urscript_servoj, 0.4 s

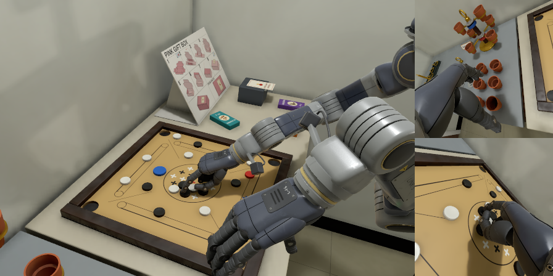R joints 66 44 -94 94 11 -56 50, 549 -260 17, 16 -2 -99, 97 -17 16, 0, tips 33 78 95, 29 110 121, 5 41 64, -10 37 59, -22 37 54. L joints -46 55 43 99 -38 -98 -15, 540 100 227, 0 0 -100, -100 0 0, 96, tips 15 12 123, 21 -106 124, 4 -106 125, -13 -107 122, -28 -104 102. Torso joints 562. Base. Camera 670 379 614, -15 -83 -54, -99 15 5
servoj([1.1551, 0.7740, -1.6424, 1.6429, 0.1868, -0.9746, 0.8742]) # right
rq_move(255) # right
set_thumb([0.033, 0.078, 0.095]) # right
set_index([0.029, 0.110, 0.121]) # right
set_middle([0.005, 0.041, 0.064]) # right
set_ring([-0.010, 0.037, 0.059]) # right
set_little([-0.022, 0.037, 0.054]) # right
servoj([-0.8094, 0.9640, 0.7419, 1.7283, -0.6581, -1.7108, -0.2595]) # left
rq_move(0) # left
set_thumb([0.015, 0.012, 0.123]) # left
set_index([0.021, -0.106, 0.124]) # left
set_middle([0.004, -0.106, 0.125]) # left
set_ring([-0.013, -0.107, 0.122]) # left
set_little([-0.028, -0.104, 0.102]) # left
set_torso([0.562])
set_base([0.000, 0.000, 0.0000])

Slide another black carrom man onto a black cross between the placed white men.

servoj([1.1358, 0.7908, -1.6225, 1.6363, 0.2125, -0.9888, 0.8665]) # right
set_thumb([0.033, 0.079, 0.094]) # right
set_index([0.027, 0.107, 0.123]) # right
set_middle([0.005, 0.040, 0.065]) # right
set_little([-0.022, 0.038, 0.055]) # right
servoj([-0.8093, 0.9645, 0.7417, 1.7275, -0.6583, -1.7105, -0.2592]) # left
set_base([0.000, 0.000, 0.0004])
